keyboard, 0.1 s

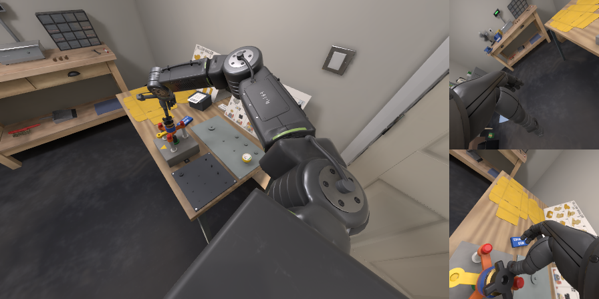R -255 400 579, 0 100 0, -31 0 95, 50, tips 19 8 104, 20 71 106, 6 71 105, -9 34 55, -18 33 50. L -467 251 70, 0 100 0, 74 0 -67, 81, tips 13 10 103, 18 -89 104, 3 -90 105, -11 -90 102, -24 -88 86. Base. Head -48 49. Camera 593, 0 75 66, 100 0 0

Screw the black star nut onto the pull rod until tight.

R> d3 s9 x1 thumb -2 0 0
